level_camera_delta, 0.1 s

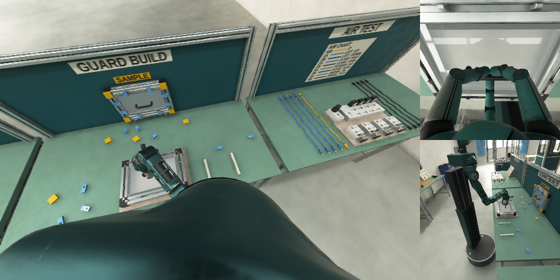R -327 756 270, -2 100 -1, 96 2 -26, 10, tips 0 -9 149, 8 4 149, -18 11 153. Base. Camera 842, 0 85 53, 100 0 0

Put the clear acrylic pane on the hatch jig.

R500499500500500500503t500499500i502501500m499500500 B500500500
